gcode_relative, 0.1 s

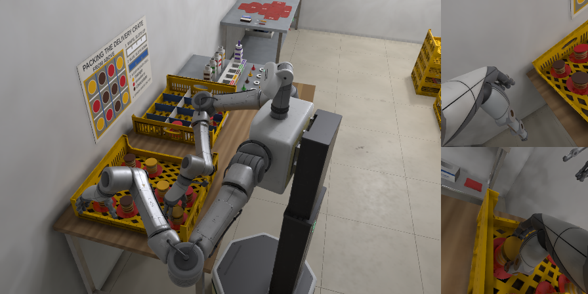R 364 262 823, 0 0 -100, 33 95 0, 53, tips 12 13 134, 26 82 136, 7 82 136, -11 43 71. L 506 522 1030, 0 0 -100, -99 -17 0, 104, tips 9 10 133, 25 -112 135, 6 -113 135, -11 -113 131. Base. Camera -248 1103 2032, 34 -70 -63, -89 -46 2

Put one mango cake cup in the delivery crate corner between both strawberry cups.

T1 G91 G1 X0.4 Y-0.1 Z0.6 A0.0 B0.0 C0.0 S35.8
T1 M100 (thumb) 0.1 2.4 -0.5
T1 M100 (index) 0.0 -1.1 -0.5
